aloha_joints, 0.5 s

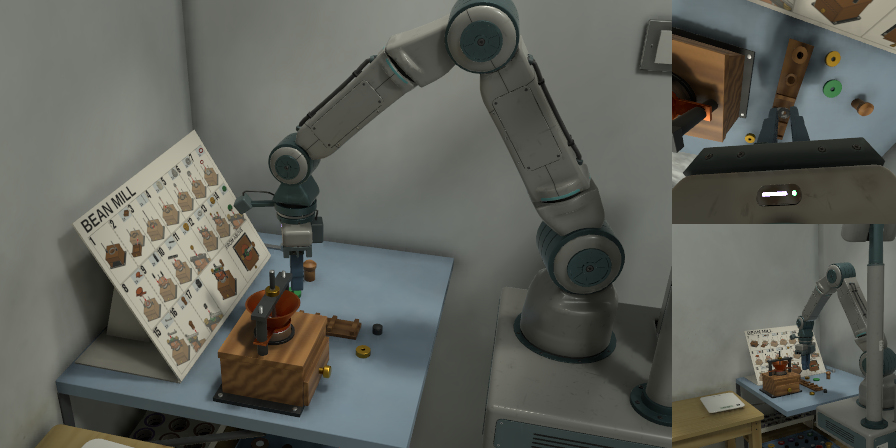R joints -13 23 -11 112 7 45 -22, 514 38 94, 0 1 -100, 35 -94 -1, 17. Torso joints 431. Camera 169 1090 767, 23 -86 -46, -97 -26 1
[-0.234, 0.399, -0.187, 1.962, 0.116, 0.787, -0.377, 0.15, 0.431]

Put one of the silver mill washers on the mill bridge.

[-0.349, 0.263, -0.162, 1.823, 0.055, 1.053, -0.214, 0.00, 0.431]
